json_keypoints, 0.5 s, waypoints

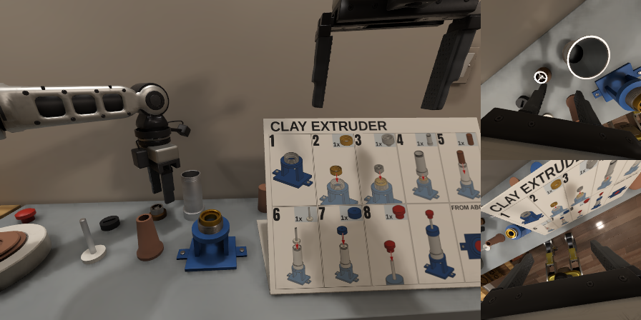R 395 -83 308, 0 0 -100, 0 -100 0, 110. L 484 281 90, 0 1 -100, -53 -85 -1, 54. Base. Head 12 20. Camera 131 19 318, 92 20 -35, 21 -98 0
{"right": {"points": [394.8, -82.8, 428.4, 394.8, -17.8, 308.4, 394.8, -147.8, 308.3]}, "left": {"points": [484.3, 280.2, 209.7, 465.0, 249.7, 89.4, 503.8, 312.2, 89.9]}, "base": [0.0, 0.0, 0.000], "head": [0.210, 0.353]}

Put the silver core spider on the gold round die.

{"right": {"points": [394.9, -82.9, 428.4, 394.9, -17.8, 308.4, 394.9, -147.8, 308.4]}, "left": {"points": [508.9, 322.9, 177.5, 489.4, 292.4, 57.3, 528.2, 354.9, 57.7]}, "base": [-0.2, 0.0, 0.000]}
